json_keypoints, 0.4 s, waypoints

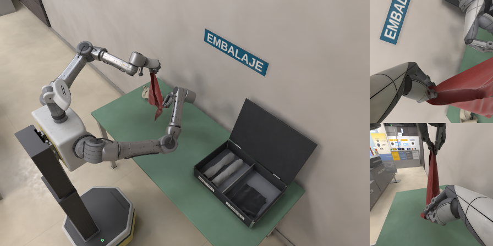R 681 -89 315, -49 29 -82, 51 86 0, 0, tips 18 50 134, 30 55 136, 6 54 137, -11 51 132. L 746 95 462, 25 42 -87, -89 45 -4, 0, tips 18 -47 135, 26 -56 136, 6 -53 134, -11 -52 132. Base. Camera -152 -1105 1603, 47 47 -75, 72 -69 2
{"right": {"points": [739.7, -124.0, 413.5, 675.4, -97.5, 315.3, 685.7, -80.3, 315.2], "thumb": [18.5, 49.9, 133.6], "index": [30.5, 54.7, 135.7], "middle": [6.1, 53.9, 136.8], "ring": [-11.2, 51.4, 131.7]}, "left": {"points": [715.2, 44.7, 566.4, 736.7, 99.5, 461.4, 754.6, 90.5, 462.2], "thumb": [17.8, -46.7, 134.8], "index": [25.7, -56.2, 136.4], "middle": [5.8, -53.1, 134.5], "ring": [-11.3, -51.8, 131.7]}, "base": [0.0, 0.0, 0.000]}

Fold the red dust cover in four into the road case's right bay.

{"right": {"points": [744.8, -105.7, 392.3, 678.6, -74.3, 296.7, 689.6, -57.5, 296.7], "thumb": [21.6, 75.6, 121.0], "index": [21.2, 38.4, 128.5], "middle": [5.8, 43.3, 130.7]}, "left": {"points": [708.2, 20.3, 565.9, 740.8, 92.2, 474.9, 758.2, 82.3, 475.6], "thumb": [21.2, -76.8, 120.3], "index": [20.3, -36.1, 127.4], "middle": [5.6, -45.2, 130.7], "ring": [-11.4, -52.6, 131.7]}}
